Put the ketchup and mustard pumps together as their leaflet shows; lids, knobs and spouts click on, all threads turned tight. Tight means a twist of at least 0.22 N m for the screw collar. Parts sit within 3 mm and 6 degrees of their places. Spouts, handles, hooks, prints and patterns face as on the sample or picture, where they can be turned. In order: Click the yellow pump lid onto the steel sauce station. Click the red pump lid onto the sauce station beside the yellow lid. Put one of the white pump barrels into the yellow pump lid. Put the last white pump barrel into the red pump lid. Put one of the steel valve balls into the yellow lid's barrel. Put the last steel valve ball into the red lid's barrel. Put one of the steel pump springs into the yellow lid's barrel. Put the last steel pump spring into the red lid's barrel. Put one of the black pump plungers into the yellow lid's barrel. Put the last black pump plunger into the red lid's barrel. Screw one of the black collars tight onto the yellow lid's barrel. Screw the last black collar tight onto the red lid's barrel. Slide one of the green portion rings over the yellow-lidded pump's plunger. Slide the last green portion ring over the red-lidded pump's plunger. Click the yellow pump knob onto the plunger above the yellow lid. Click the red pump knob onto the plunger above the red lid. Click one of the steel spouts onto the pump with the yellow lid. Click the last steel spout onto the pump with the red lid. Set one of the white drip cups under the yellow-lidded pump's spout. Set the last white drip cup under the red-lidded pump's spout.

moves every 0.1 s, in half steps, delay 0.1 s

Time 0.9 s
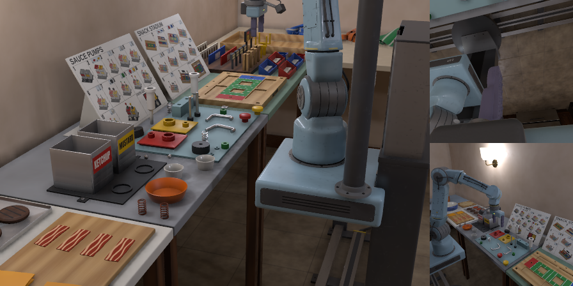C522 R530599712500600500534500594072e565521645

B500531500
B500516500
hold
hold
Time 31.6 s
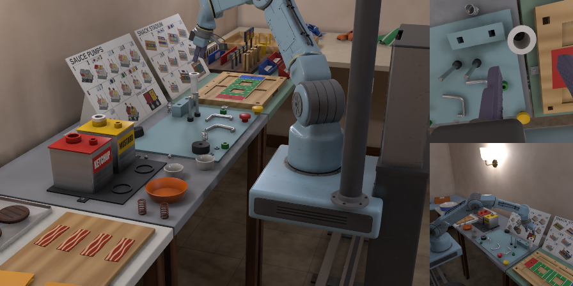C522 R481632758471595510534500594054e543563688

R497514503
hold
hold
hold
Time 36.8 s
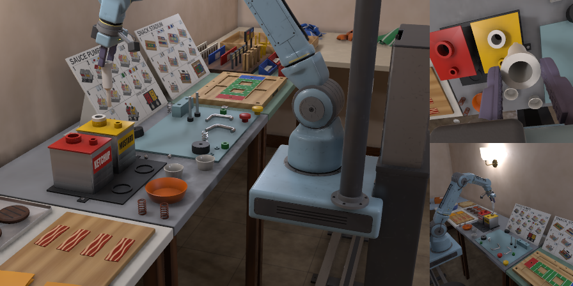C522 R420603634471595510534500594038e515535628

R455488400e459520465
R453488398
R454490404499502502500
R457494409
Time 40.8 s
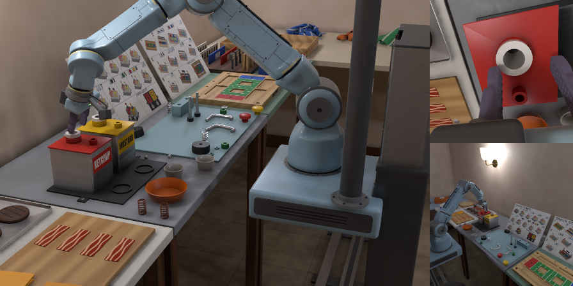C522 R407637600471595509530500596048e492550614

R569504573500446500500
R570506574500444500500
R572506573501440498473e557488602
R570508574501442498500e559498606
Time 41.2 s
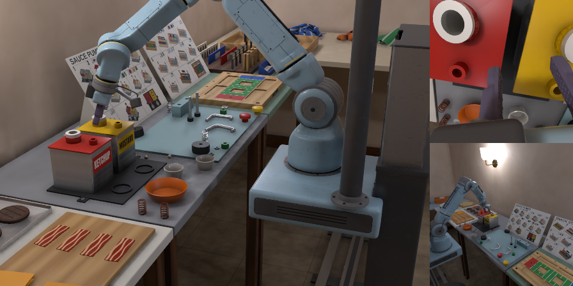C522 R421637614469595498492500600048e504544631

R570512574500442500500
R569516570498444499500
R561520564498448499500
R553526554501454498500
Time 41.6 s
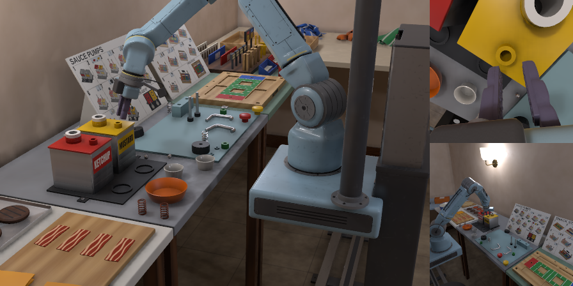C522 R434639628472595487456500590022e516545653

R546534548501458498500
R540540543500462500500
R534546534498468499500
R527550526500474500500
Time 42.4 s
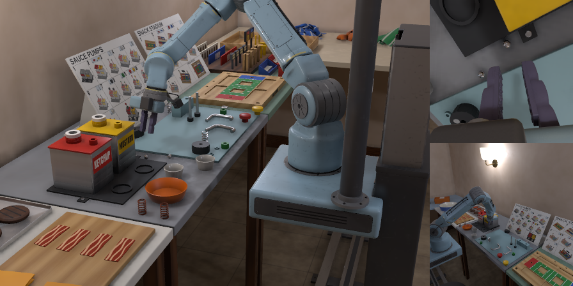C522 R450658645482595475418500558021e522558675

R500528500
R500512500
hold
hold
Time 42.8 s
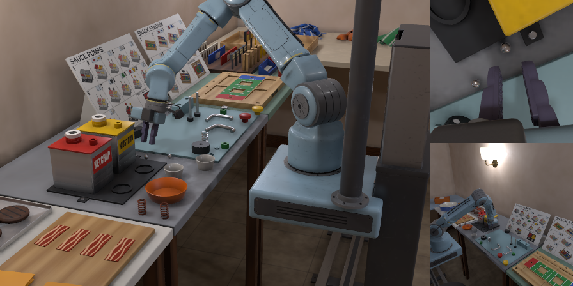C522 R451665645482595475418500558021e519562676

hold
R495510496
R492524491500498500500
R491538486
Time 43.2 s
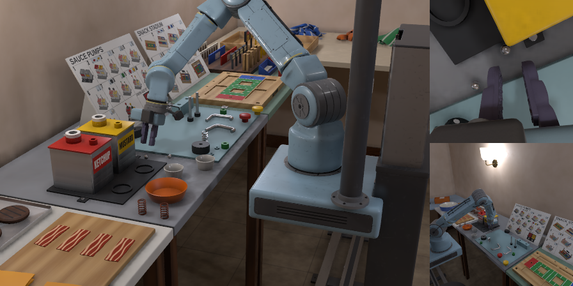C522 R450667644482595475418500558021e518562675

R489542485
R491536486
R495524493501500498479e483518501
R498512499e495510503
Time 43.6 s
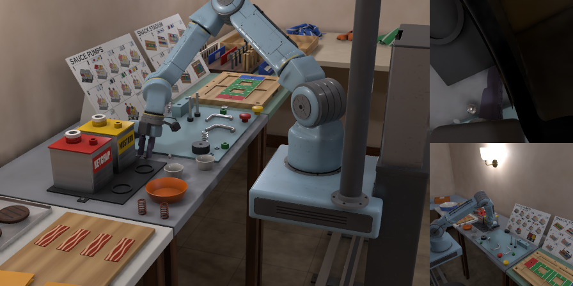C522 R448675641482595475418500557021e512567674

hold
hold
hold
hold
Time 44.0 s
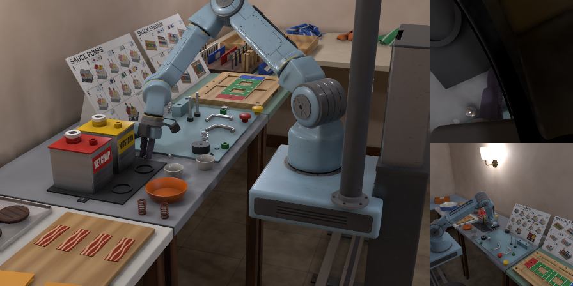C522 R448676641483595475418500557012e511568675

R500498500
R497484503500502500500
R495464509500506500500
R492440522500522500500
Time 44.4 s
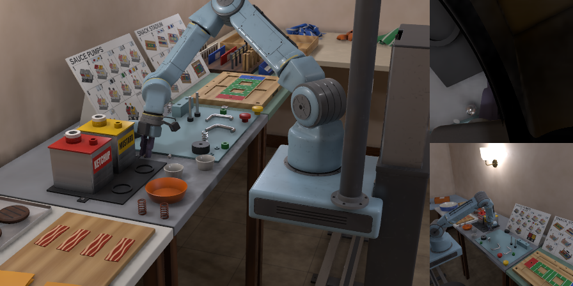C522 R448673642482595475419500558011e511568675

R487422531499536502500
R481418528499542502500
R476424522500542500500
R471432509500540500500
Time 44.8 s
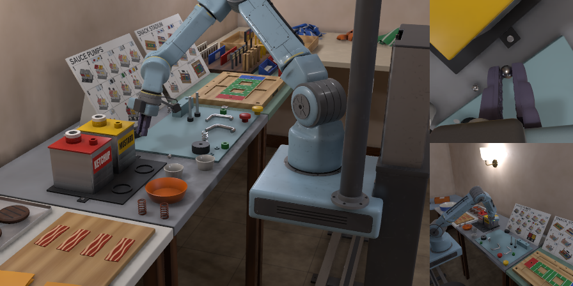C522 R444657648476595480436500577011e518558671

R466438500500538500500
R462448488500536500500
R455454479500536500500
R444456464500542500500
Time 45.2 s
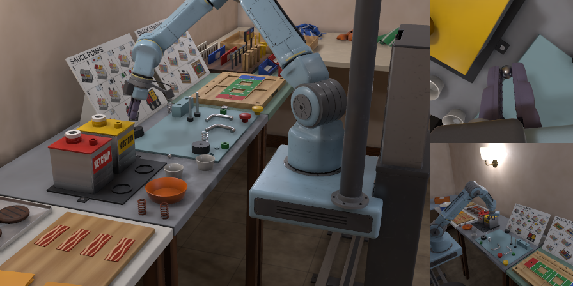C522 R437645647472595488461500592011e518549662

R436456455500546500500
R433456449502548501500
R435458449502548501500
R447470457500536500500
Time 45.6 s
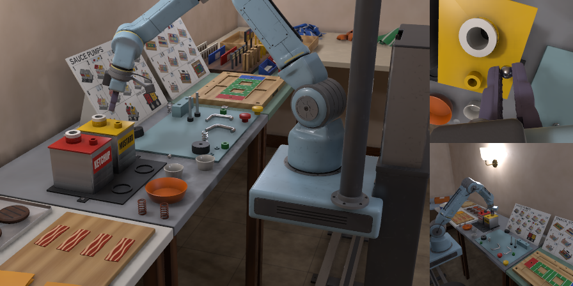C522 R423635637469595498494500600011e510545646

R464484471500520500500
R481504489500508500500
R491518495
R498516499
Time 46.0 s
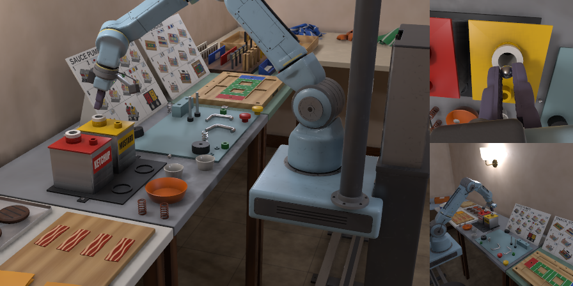C522 R416634632470595502508500600011e504545637

hold
hold
hold
R500510503
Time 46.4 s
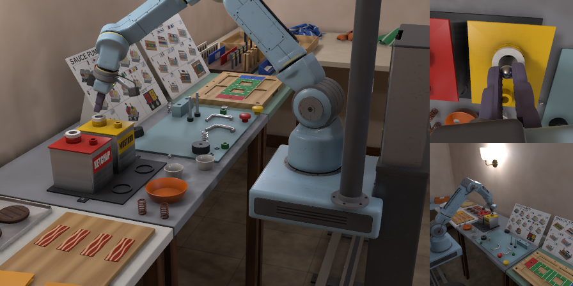C522 R416635632470595502508500600011e503546637

R500518503
R499520502
R500514500
R500508500500502500500
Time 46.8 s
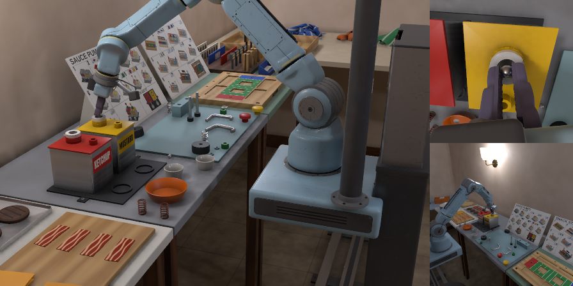C522 R416638632470595502508500600011e502547637

hold
R500500500
hold
hold
hold
R500500500500500500512
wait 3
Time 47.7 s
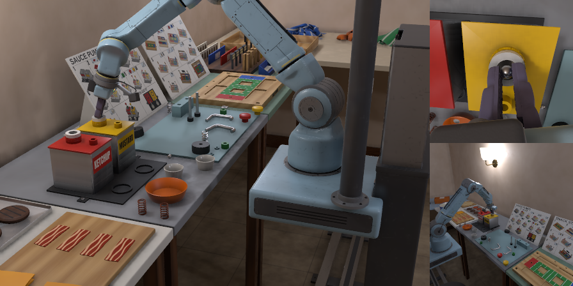C522 R416639632470595502509500600011e502547637

hold
hold
hold
hold
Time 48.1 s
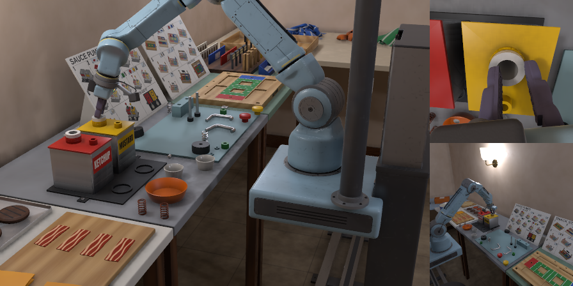C522 R416639632470595502509500600023e502547637

R504494498500498500500
R514484493
R535486496503486497506e529482512
R563500507507466492500
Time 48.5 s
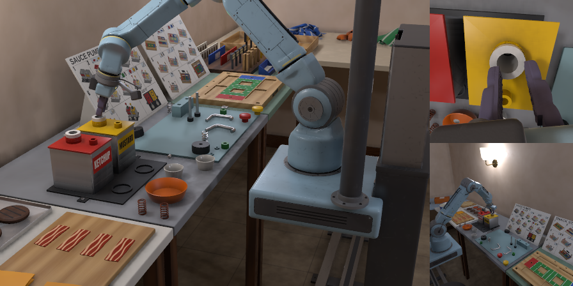C522 R418637631470595502507500600023e503546637

R585514521508448488500
R599522523507436485500
R605528525509430484500
R604530527509430484500
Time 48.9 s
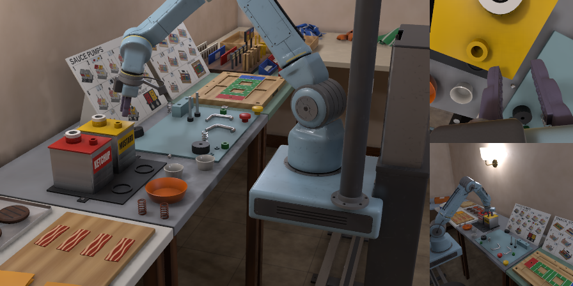C522 R437640636478598497466495594029e513542645

R594530523509436484500
R581534520507442485500
R568540516508448488500e515510532
R559550517508450488500e502516531
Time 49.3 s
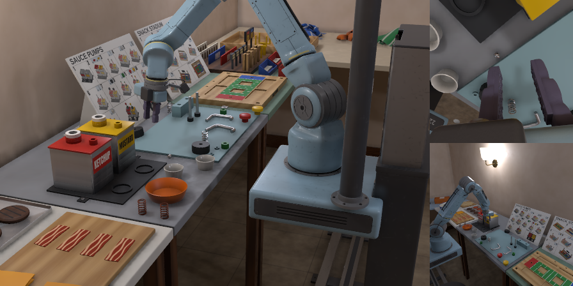C522 R457647640490599496427495568029e521541652

R545558515508452488500
R532566509506456490500
R520562507504466493500
R510550504501480496500
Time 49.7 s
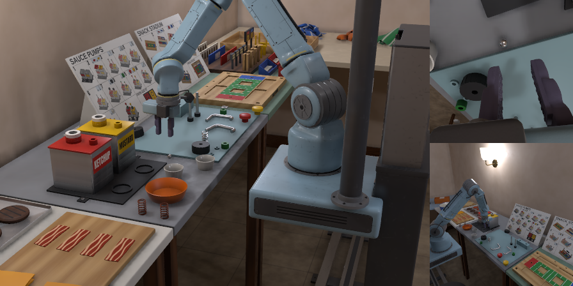C522 R466660643499600499408499539029e519546658

R503532503
hold
R500502500
hold
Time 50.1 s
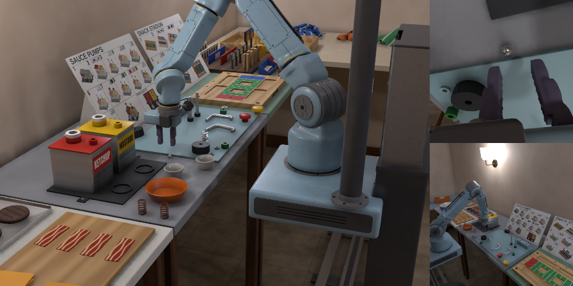C522 R467665643500600499406500534029e515550660

R500500500501500498500
hold
hold
R500512500
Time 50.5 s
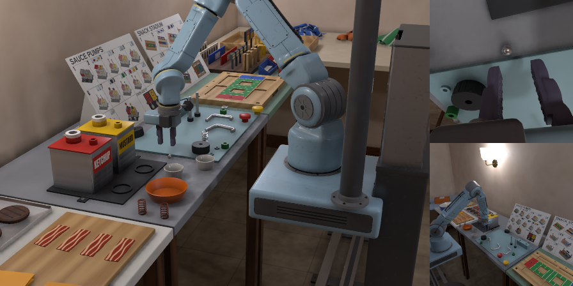C522 R467666643500600500406500534029e515550659

R500526500
R500538500
R500544500
R500536500
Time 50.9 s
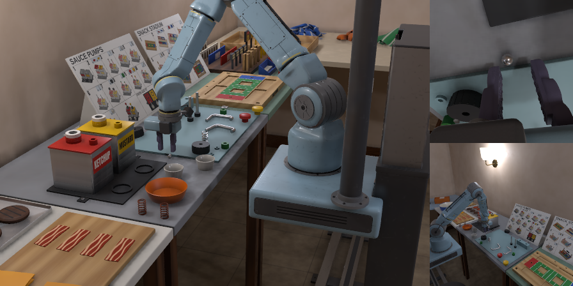C522 R467672643500600500406501534029e511553660

R499524502500498503500
R499512502
R500504500500500500500
hold
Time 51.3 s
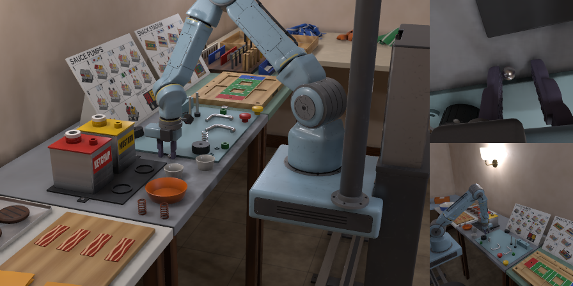C522 R467676643500600500406500533029e508556660

R500498500500500500471
hold
hold
hold
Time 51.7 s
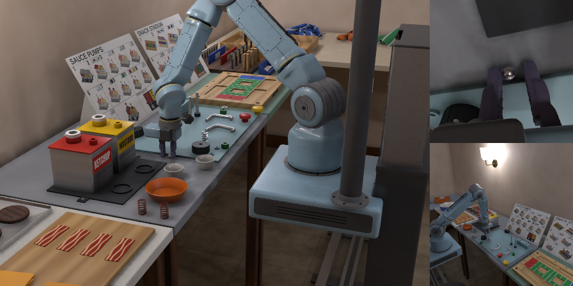C522 R467676643500600500406500533016e508556660

hold
hold
R500498500
R500482500
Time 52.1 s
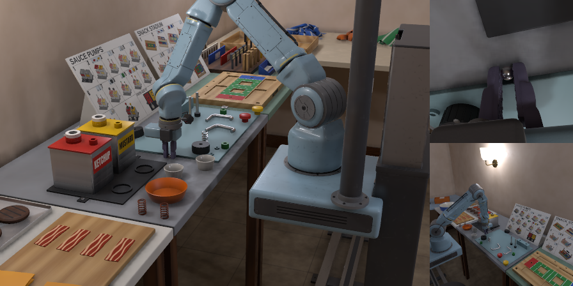C522 R467676643500600500406500533012e508556660

R498462499500504500500
R494440495500512500500
R489424491500518500500
R483422486500522500500
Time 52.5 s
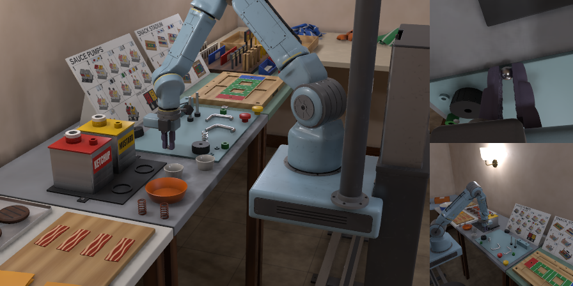C522 R466666643500600500408500539011e512551659

R478428483498526499500e526470483
R469436478498528499500e514478481
R466442475500526500500e505482476
R460448470500524500500
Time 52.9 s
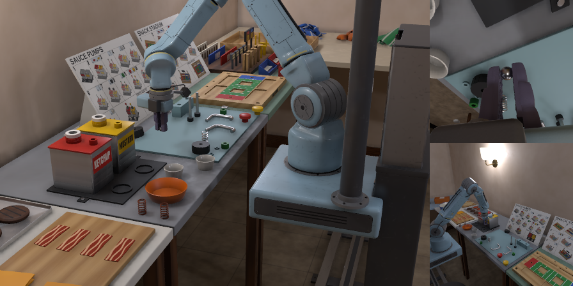C522 R460651639500600500417500556011e518544654

R454454468500524500500
R445460466500526500500
R439462458500530500500
R436468455500530500500
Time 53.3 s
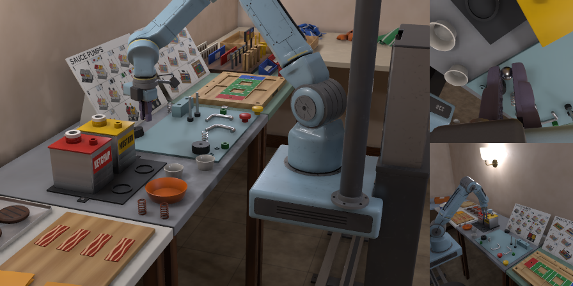C522 R449641632500600500429500571011e515542648

R432472454499530502500
R426480451499532502500
R420484446502534501500
R416486441502534501500
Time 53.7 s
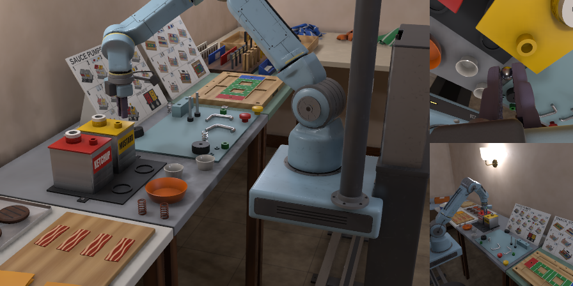C522 R436636623500600499446500584011e506545640

R415486439500536500500
R414488441499538502500
R415490439499534502500
R428494448500524500500
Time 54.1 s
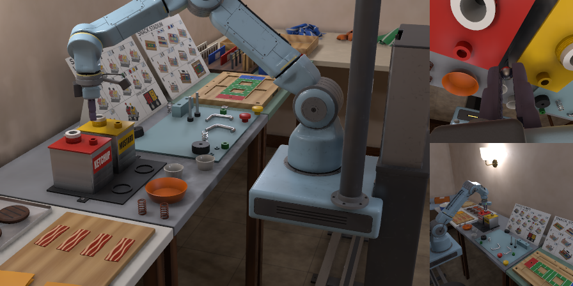C522 R415633608500600500473500596011e492554629

R445500463500514500500
R467512480
R488520492500502500500
R498516499
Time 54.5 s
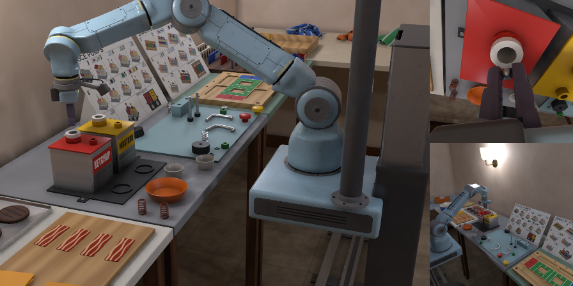C522 R406634601500600500482500598011e483563620

hold
hold
hold
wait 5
R500508503
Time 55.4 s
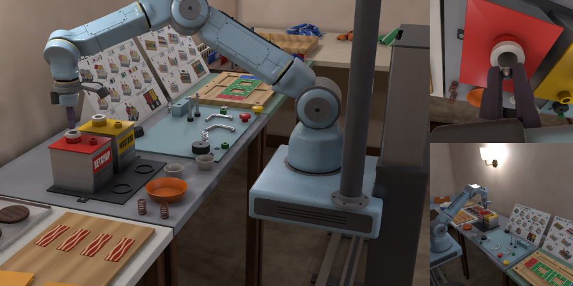C522 R406636601500600500482500598011e482564620

R499516504
R497518503e496510510
R499514502
R500508500
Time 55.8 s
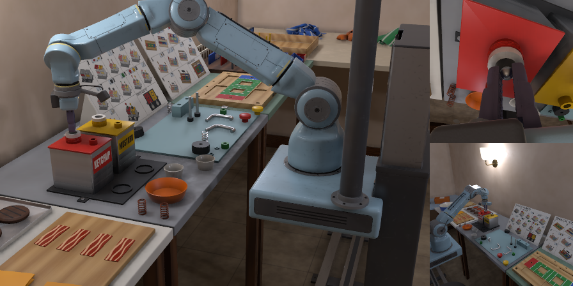C522 R405639601500600500483500598011e482565621

hold
hold
hold
R500500500502500501512
hold
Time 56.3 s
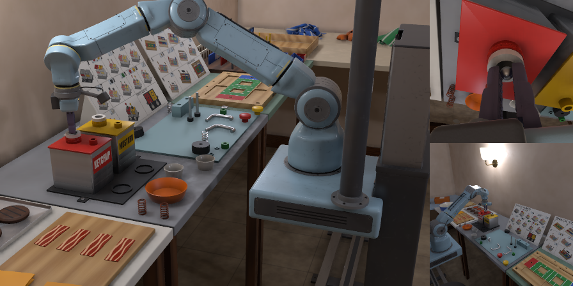C522 R405639601500600500482500598011e482566622

hold
hold
R501490498
R502474494
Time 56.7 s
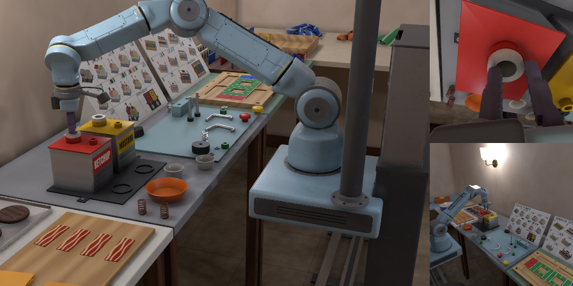C522 R405639601500600501482499598023e482565621

R506460500
R511454512
R513462530498500499513
R519476545
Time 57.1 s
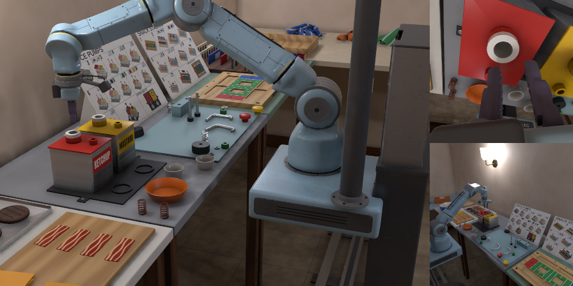C522 R407631603500600501482499598023e484562621

R523492562
R528506575
R532514586
R533520593e531488559
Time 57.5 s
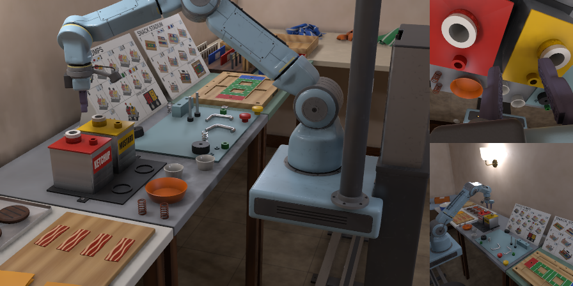C522 R412630617500600500482500598036e489557629

R535520597e533490560
R535522600e531494556
R537522598e531496553
R535522600
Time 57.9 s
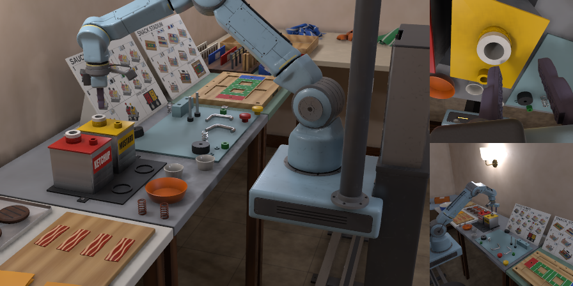C522 R420634638500600500483500598036e496555641

R535520600
R535520600
R535522600
R535522600
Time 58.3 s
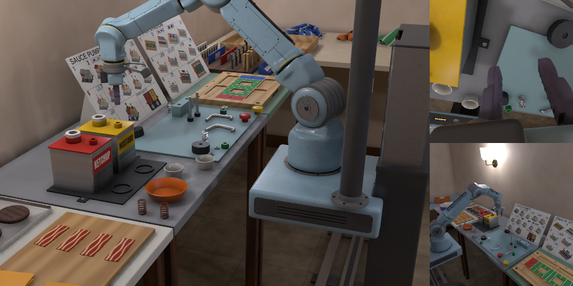C522 R427639660500600500483500598036e502555652

R537522598
R537520598e528518551
R537520601e526522552
R535520600e525524548
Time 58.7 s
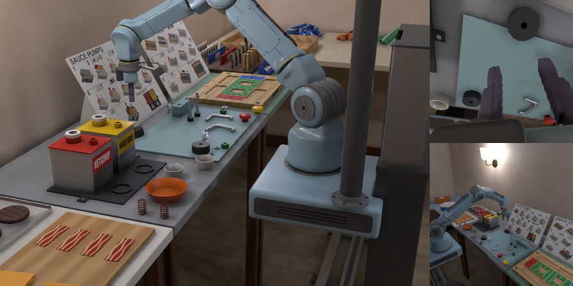C522 R435644681500600500482500598036e507558662

R535520597
R535522597
R535522600
R535522600
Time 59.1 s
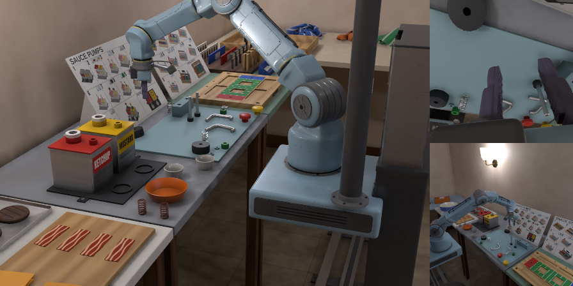C522 R442648703500600500482500598036e512564672

R537520598
R537520598
R535520600
R534522598
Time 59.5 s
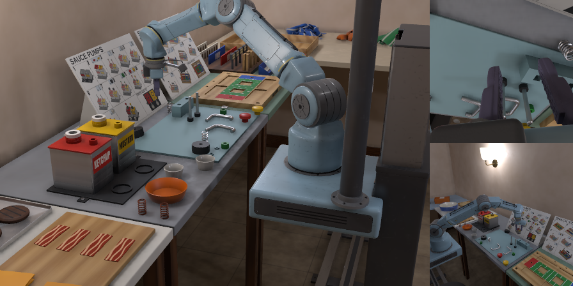C522 R450653725500600500482500598036e515573681

R532522594
R530522584499502502500
R523522562
R514524536
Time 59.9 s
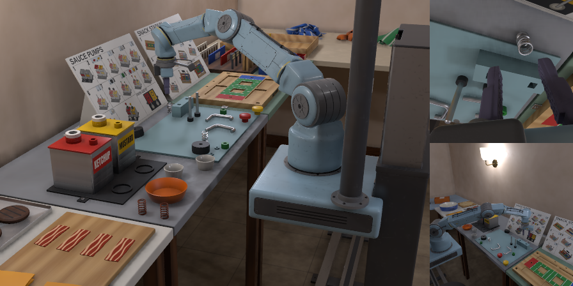C522 R457657744500600499483501599036e515587688

R504518514
R499510504
hold
hold
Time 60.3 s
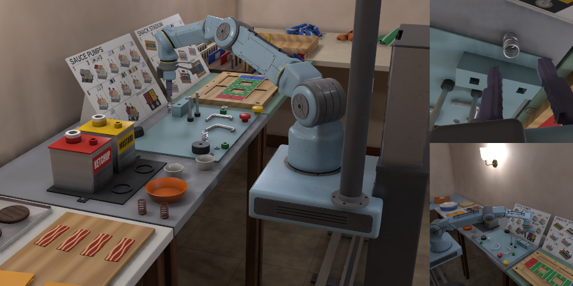C522 R458661747500600499483501599036e514593690

hold
hold
R500512500
R502526501501498498500
R502542501
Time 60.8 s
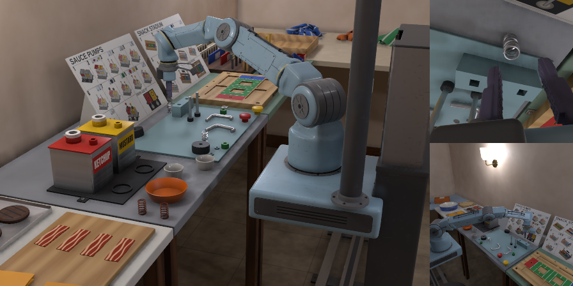C522 R458662747500600500483500599036e514593690

R500546500
R499540502
R500524503
R500512503
